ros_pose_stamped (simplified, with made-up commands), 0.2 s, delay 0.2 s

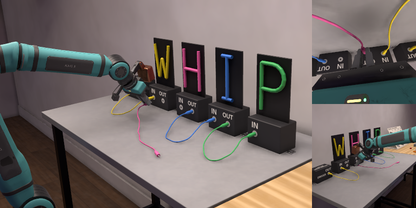R 572 122 64, 56 25 -79, -42 91 -1, 11. Camera 108 -1461 579, 29 91 -30, 94 -32 -6
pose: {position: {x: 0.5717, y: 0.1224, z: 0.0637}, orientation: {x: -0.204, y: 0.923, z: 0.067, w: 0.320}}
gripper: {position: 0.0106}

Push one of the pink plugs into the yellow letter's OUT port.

pose: {position: {x: 0.6065, y: 0.1533, z: 0.0520}, orientation: {x: -0.133, y: 0.934, z: 0.047, w: 0.328}}
gripper: {position: 0.0003}
